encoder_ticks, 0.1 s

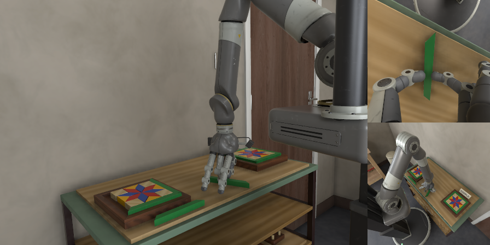R joints -22 39 -2 131 6 11 -117, 416 132 831, 0 0 -100, -59 81 0, 12, tips 0 -20 158, 30 118 163, 0 15 160, -30 117 163. Torso joints 828. Base. Camera -400 635 1182, 91 -39 -14, -40 -92 -5
1793,2495,2023,3542,2118,2172,714,12,0,-20,158,30,118,163,0,15,160,-30,117,163,828,0,0,2048

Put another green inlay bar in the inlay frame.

1793,2490,2022,3543,2117,2176,714,0,0,-18,157,30,112,167,0,13,158,-30,115,165,828,0,0,2048
